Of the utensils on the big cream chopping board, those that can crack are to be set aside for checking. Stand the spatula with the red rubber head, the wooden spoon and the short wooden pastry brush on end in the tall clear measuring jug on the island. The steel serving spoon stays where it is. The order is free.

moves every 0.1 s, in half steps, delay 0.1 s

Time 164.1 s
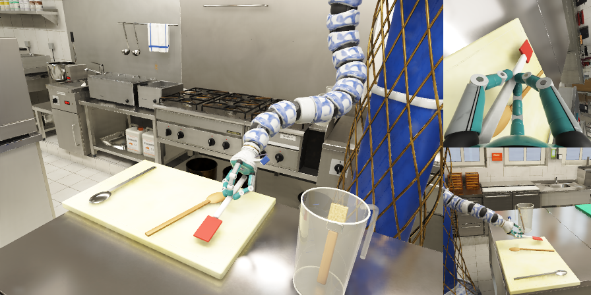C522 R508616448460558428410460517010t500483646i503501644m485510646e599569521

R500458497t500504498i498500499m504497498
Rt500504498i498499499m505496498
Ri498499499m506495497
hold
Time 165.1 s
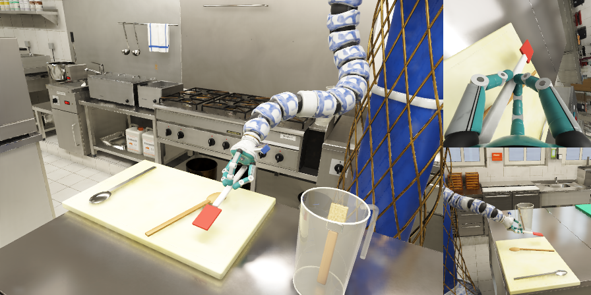C522 R508609448460557428410459517008t500484646i501501644m486510646e600564519

hold
R505480496505496503500
R508460494512494509500
R511434489518488514500
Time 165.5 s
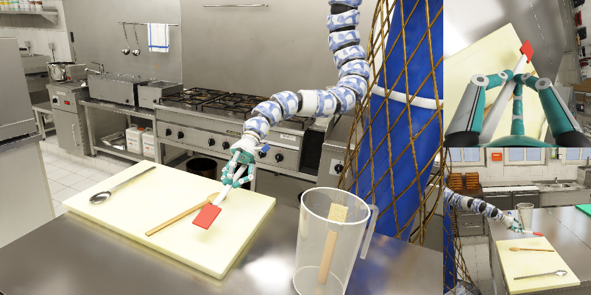C522 R508607448460558429411458516008t500484646i501501644m486510646e600564518

R515420483524486517500t500505498m504495498
R517404479526482520500
R517396474530480522500
R522394470531478524500
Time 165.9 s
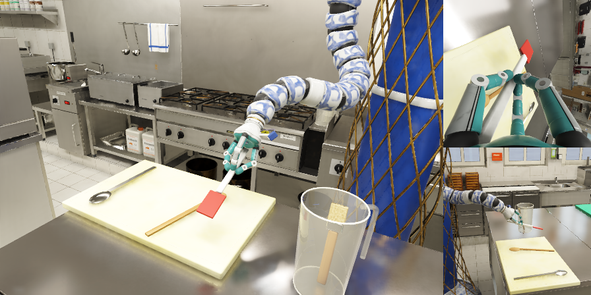C522 R510593446460564434415448501008t500484646i501501644m485510647e601557515

R522394467533476522500
R527400466533476522500
R527402463533474520500
R529408459533474520500
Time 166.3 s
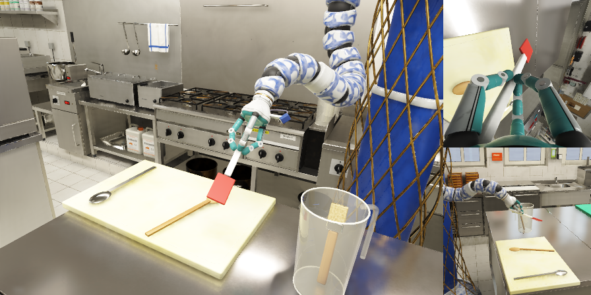C522 R514575441459570441424438479008t500484646i501501644m485510647e599551509

R531412458532474518500
R532414457532472518500
R535420457534472517500e478448436
R535426454535470516500e495436422
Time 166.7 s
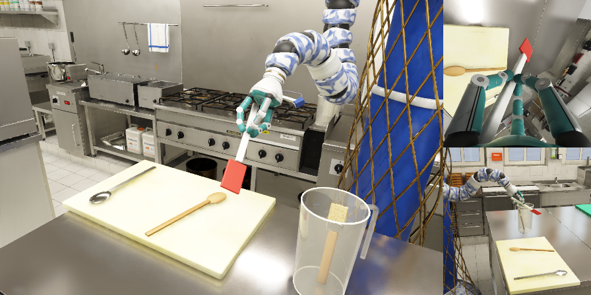C522 R519561434460576449437437455008t500484646i501501644m485510647e594544501

R537430453534470514500i500499500m505496497e512426412
R540436451534470514500e522424411
R540436451533470512500e527424415
R543444451533470512500t500504498i501500500m504496498e531424417
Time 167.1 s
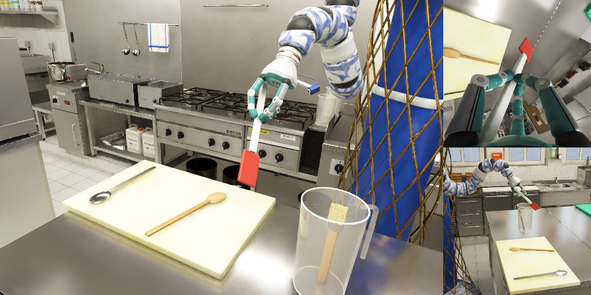C522 R526549426461582458453443433008t500484646i502501644m486510646e595533487

R543446451531470511500i500499500m504495498e534422420
R545454450533468510500m503495498e539424426
R546456449532468508500t500503499i500500501e537424430
R546464449532466508500
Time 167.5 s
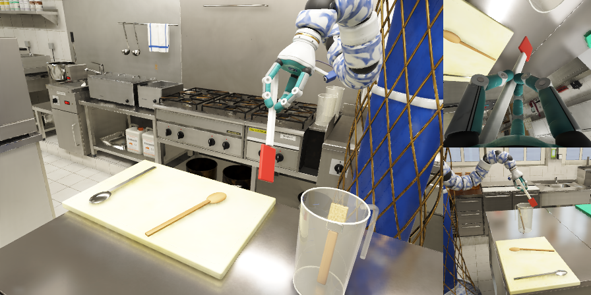C522 R533540418462587468470456415008t500484646i502500644m486510647e601519473

R545466447531466507500
R545472450531466507500t500504498i499500499
R545476447529466505500i498500498m504495498
R546480449528466503500t500505498
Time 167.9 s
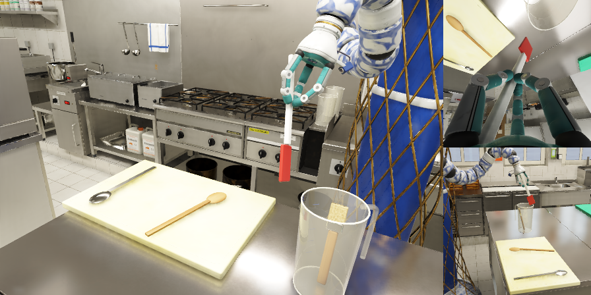C522 R541535409464591478490473404008t500484646i502501645m485510647e605508463

R546486449528466503500e505416483
R543488448527466502500i500499500m505495497e487418490
R545488447528464501500e472428487
R548490447527462499500e455436485
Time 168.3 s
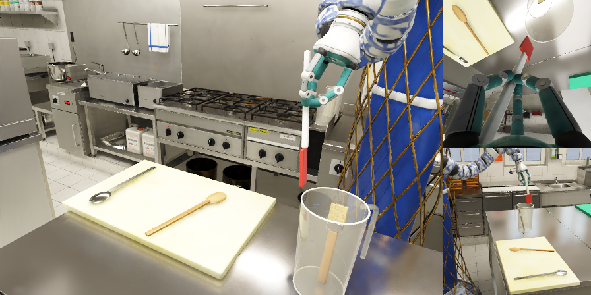C522 R547534400465593487508489401008t500484646i502501644m485510647e607497458

R543498454524466499500e442444487
R535506460520472497500e433448492
R531512468519474495500e427452488
R529514469518476494500e436456479
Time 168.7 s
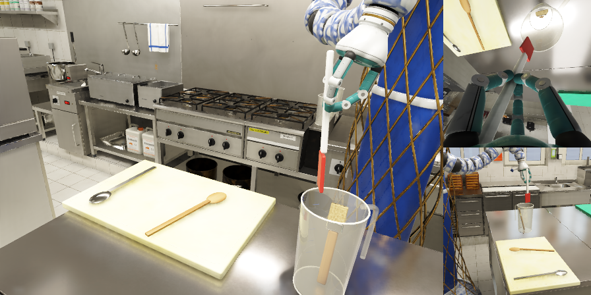C522 R555534392466594496528506404008t500484646i502501644m486511647e598487455

R527516473516478495500e455468472
R524512476513482495500e469474471
R519506485509488495500e484484480
hold
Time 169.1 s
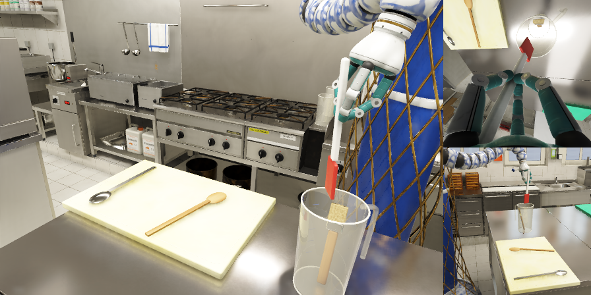C522 R559536387468595501540515410008t500484646i502501644m486511646e590480451

R506502501t500504499i501500501m503494498
Rt500503499i502501501
hold
Ri499500499m503495498
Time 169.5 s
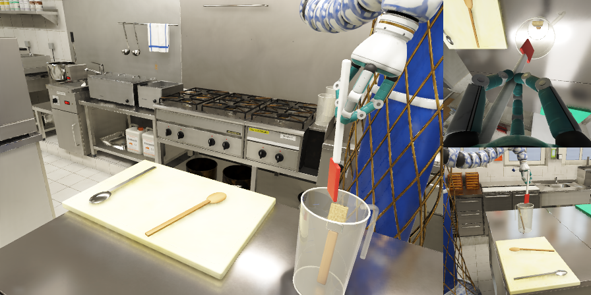C522 R559537387469595502542516411009t500484646i503501645m485510647e589479449

hold
R502498503
R504498505
hold
